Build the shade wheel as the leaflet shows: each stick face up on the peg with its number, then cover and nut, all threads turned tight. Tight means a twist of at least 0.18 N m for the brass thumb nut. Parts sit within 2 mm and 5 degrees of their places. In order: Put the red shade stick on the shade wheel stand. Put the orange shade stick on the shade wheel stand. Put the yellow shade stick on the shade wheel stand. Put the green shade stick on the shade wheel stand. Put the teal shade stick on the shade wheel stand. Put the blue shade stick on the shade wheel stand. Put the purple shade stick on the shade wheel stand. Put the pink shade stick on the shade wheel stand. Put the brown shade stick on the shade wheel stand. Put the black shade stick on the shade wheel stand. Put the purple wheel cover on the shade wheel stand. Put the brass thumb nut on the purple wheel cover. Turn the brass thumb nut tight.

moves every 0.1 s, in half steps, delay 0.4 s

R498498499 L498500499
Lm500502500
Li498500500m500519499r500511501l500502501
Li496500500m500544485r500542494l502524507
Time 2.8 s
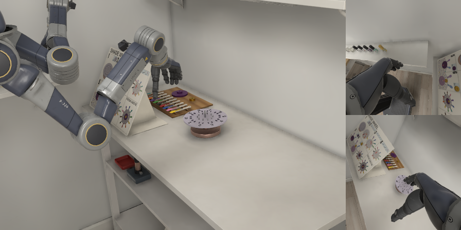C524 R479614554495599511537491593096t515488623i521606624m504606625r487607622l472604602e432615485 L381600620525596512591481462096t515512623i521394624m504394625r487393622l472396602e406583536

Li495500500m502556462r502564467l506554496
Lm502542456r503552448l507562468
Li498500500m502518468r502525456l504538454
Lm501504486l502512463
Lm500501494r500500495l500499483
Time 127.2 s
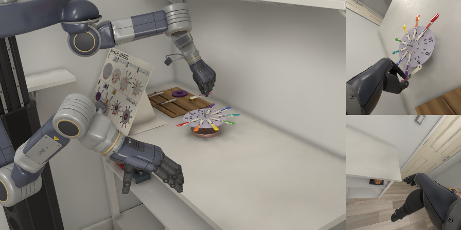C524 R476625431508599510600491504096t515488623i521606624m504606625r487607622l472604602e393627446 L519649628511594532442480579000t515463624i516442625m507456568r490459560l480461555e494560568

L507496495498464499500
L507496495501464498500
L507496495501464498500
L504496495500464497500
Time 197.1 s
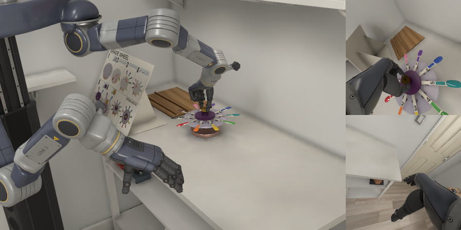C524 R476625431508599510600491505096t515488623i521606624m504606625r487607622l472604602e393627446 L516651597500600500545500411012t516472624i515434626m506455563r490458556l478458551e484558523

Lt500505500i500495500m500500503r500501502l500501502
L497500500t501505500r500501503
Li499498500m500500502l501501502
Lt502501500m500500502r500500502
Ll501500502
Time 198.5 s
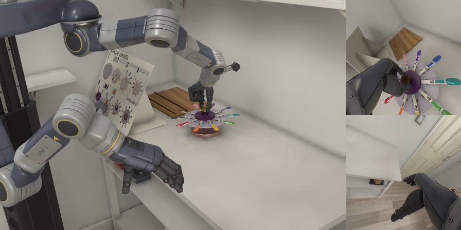C524 R476625431508599510600491504096t515488623i521606624m504606625r487607622l472604602e393627446 L516652597500600500543500410011t518472624i515434626m507456568r490458561l478459555e484558522

Lt495486498i505513497
Lt497486498i503514497
L497498500t499486498i501514497
Lt496497500i503504500
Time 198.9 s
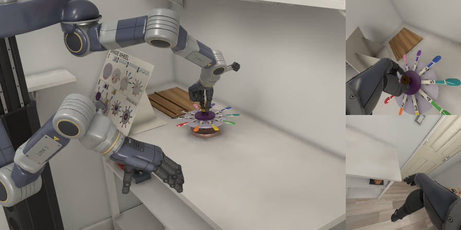C524 R476625431508599510600491505096t515488623i521606624m504606625r487607622l472604602e393627446 L516652597500600500544500410011t513471625i519435626m507456569r490458561l478459555e484558522

Lt496500500i503501500
Lt495502499i504498499
Lt498503499i501497499
Lt504507500i495493500
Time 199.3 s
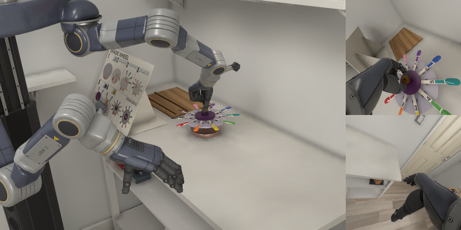C524 R476625431508599510600491504096t515488623i521606624m504606625r487607622l472604602e393627446 L516652597500600500543500410004t503467625i529439626m507456570r490458562l478459556e484558522

Lt513508500i488492500
Lt517507500i483494500
Lt514502500i488499500
Lt507496499i494505499
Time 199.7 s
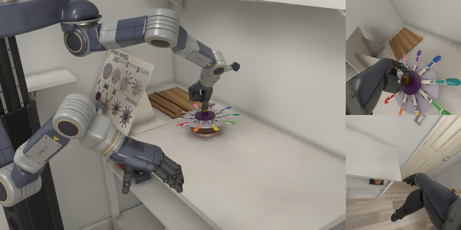C524 R476625431508599510600491504096t515488623i521606624m504606625r487607622l472604602e393627446 L516652597499600500544500410006t499468624i532438626m507456570r490458562l478459556e484558522

Lt502490498i500511498
Lt500487498i501513498
Lt498490498i502512498
Lt497490498
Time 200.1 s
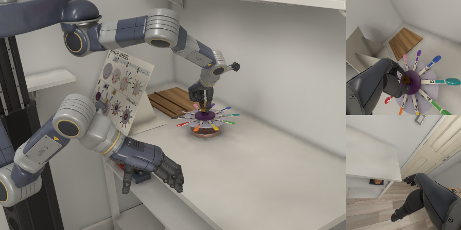C524 R476625431508599510600491504096t515488623i521606624m504606625r487607622l472604602e393627446 L516652597500600500543500410017t516476624i516430626m507456570r490458562l478459556e484558522

Lt496490498i504511497
Lt495489498i505512497
Lt495488498i506512497
Lt495487498i505513497
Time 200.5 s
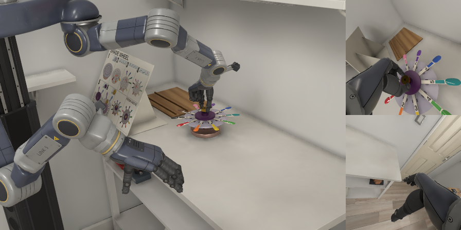C524 R476625431508599510600491504096t515488623i521606624m504606625r487607622l472604602e393627446 L516652597500600500543500410011t517472624i515434626m507456570r490458562l478459556e484558522

Lt496486498i504513497
Lt498486498i502514497
Lt500486498
Lt496498500i503502500
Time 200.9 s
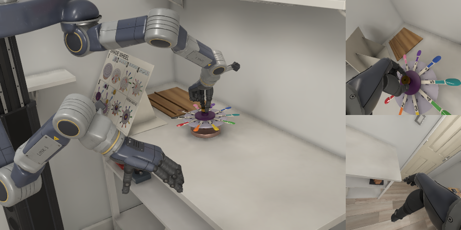C524 R476625431508599510600491505096t515488623i521606624m504606625r487607622l472604602e393627446 L516651597500600500544500410011t511471625i520435626m507456570r490458562l478459556e484558522

Lt495502500i504499499
Lt496503500i503498499
Lt501506500i498495500
Lt510508500i491492500
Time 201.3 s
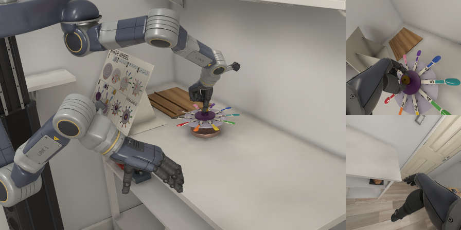C524 R476625431508599510600491504096t515488623i521606624m504606625r487607622l472604602e393627446 L516651597500600500543500410003t503466625i529439626m507456570r490458562l478459556e484558522

Lt517508500i485493500
Lt516505500i486495500
Lt510499499i492502500
Lt504492499i498509499
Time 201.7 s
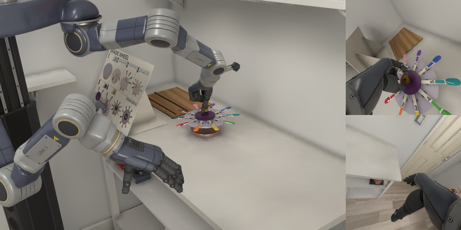C524 R476625431508599510600491504096t515488623i521606624m504606625r487607622l472604602e393627446 L516652597499600500544500410007t499469625i531437626m507456570r490458562l478459556e484558522

Lt501487498i501513498
Lt497489498i501512498
hold
Lt496490498i503511497
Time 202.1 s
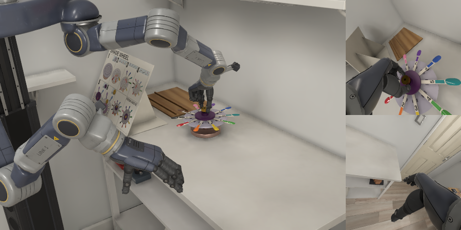C524 R476625431508599510600491504096t515488623i521606624m504606625r487607622l472604602e393627446 L516652597500600500543500410016t518475624i515431626m507456570r490458562l478459556e484558522

Lt496489498i505512497
Lt495488498i506512497
Lt495487498i505513497
Lt496486498i504513497
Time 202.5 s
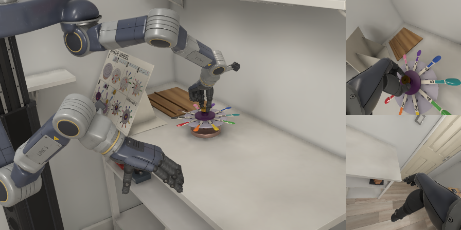C524 R476625431508599510600491504096t515488623i521606624m504606625r487607622l472604602e393627446 L516651597500600500543500410012t517472625i515434626m507456570r490458562l478459556e484558522

Lt497486498i503514497
Lt499486498i501514497
Lt496497499i503503499
Lt495501500i503500500
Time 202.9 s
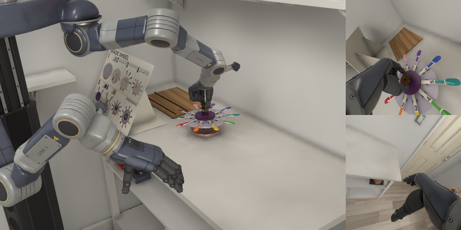C524 R476625431508599510600491504096t515488623i521606624m504606625r487607622l472604602e393627446 L516651597500600500544500410009t509470625i523436626m507456570r490458562l478459556e484558522

Lt495502500i504498500
Lt499504500i500496500
Lt507507500i494493500
Lt514508500i486492500
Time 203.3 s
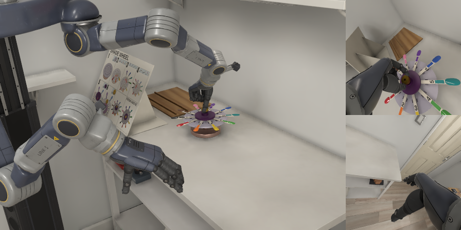C524 R476625431508599510600491504096t515488623i521606624m504606625r487607622l472604602e393627446 L516651597500600500543500410004t502467625i530439626m507456570r490458562l478459556e484558522

Lt517507500i484494500
Lt512501499i489500499
Lt507495499i496506499
Lt502489498i501512498
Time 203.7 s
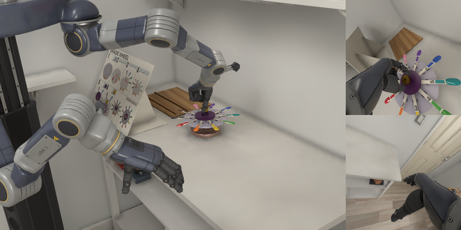C524 R476625431508599510600491504096t515488623i521606624m504606625r487607622l472604602e393627446 L516652597499600500544500410009t501470625i530435626m507456570r490458562l478459556e484558522

Lt500488498i501513498
Lt497490498i501511498
Lt496490498i502511497
Lt495489498i504511497
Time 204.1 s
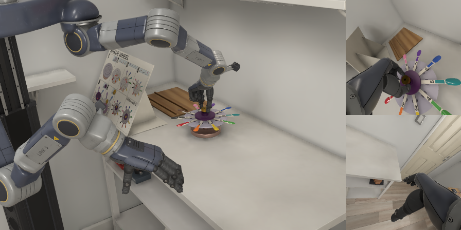C524 R476625431508599510600491504096t515488623i521606624m504606625r487607622l472604602e393627446 L516652597500600500543500410014t518473624i515433626m507456570r490458562l478459556e484558522

Lt495489498i505512497
Lt495487498i506512497
Lt495486498i505513497
Lt497486498i504514497
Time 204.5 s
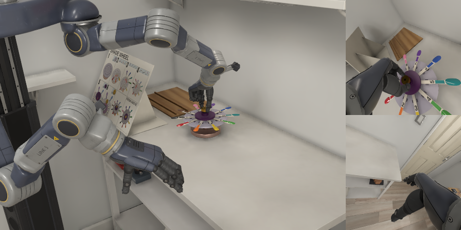C524 R476625431508599510600491504096t515488623i521606624m504606625r487607622l472604602e393627446 L516651597500600500544500410012t516472624i515434626m507456570r490458562l478459556e484558522

Lt499486498i502514497
Lt501487498
Lt496499500i503501500
Lt495502500i504498500
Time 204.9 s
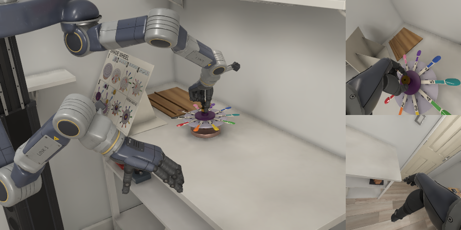C524 R476625431508599510600491504096t515488623i521606624m504606625r487607622l472604602e393627446 L516651597500600500543500410009t508470625i523435626m507456570r490458562l478459556e484558522

L497500500t496504500i502497500
Lt503506500i497494500
Lt511508500i489492500
Lt517507500i484493500
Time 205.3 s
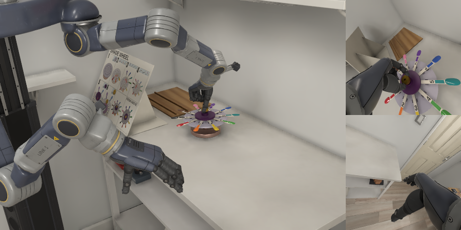C524 R476625431508599510600491504096t515488623i521606624m504606625r487607622l472604602e393627446 L516651597500600500544500410004t502466625i530439626m507456570r490458562l478459556e484558522

Lt515504499i487498499
Lt509498499i493504499
Lt503491498i499510498
Lt500487498i501513498
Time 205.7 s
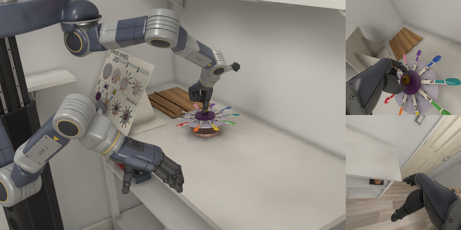C524 R476625431508599510600491504096t515488623i521606624m504606625r487607622l472604602e393627446 L516652597499600500544500410012t504472625i528433626m507456570r490458562l478459556e484558522

Lt497489498i502512498
hold
Lt496490498i504511497
Lt495489498i504512497
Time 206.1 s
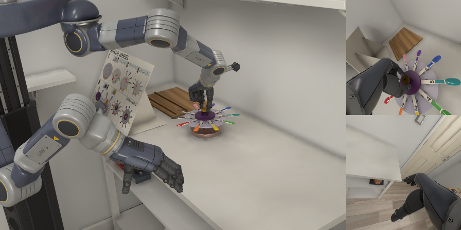C524 R476625431508599510600491504096t515488623i521606624m504606625r487607622l472604602e393627446 L516652597500600500543500410013t518473624i515433625m507456570r490458562l478459556e484558522

Lt495488498i505512497
Lt495487498i505513497
Lt496486498i504514497
Lt498486498i503514497
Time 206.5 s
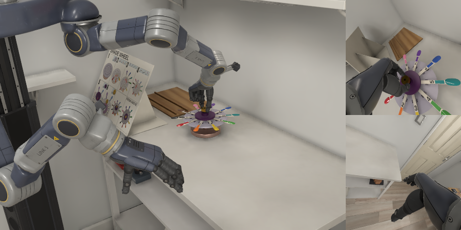C524 R476625431508599510600491504096t515488623i521606624m504606625r487607622l472604602e393627446 L516652597500600500544500410011t515472624i517434626m507456570r490458562l478459556e484558522

Lt499486498i500513497
Lt496498500i503503500
Lt495501500i504499500
Lt496503500
